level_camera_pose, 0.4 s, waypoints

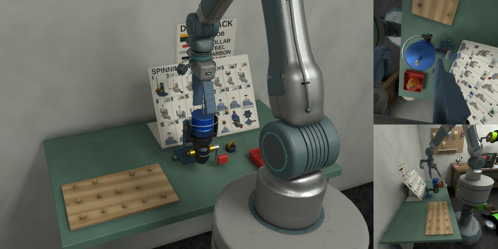R 48 582 1090, -1 100 1, -35 -1 94, 86. Base. Camera 836, 1 52 85, 100 -2 0
R512645522499600501465499594086 B500500500

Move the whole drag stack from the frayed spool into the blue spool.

R525634525471595493476500597077
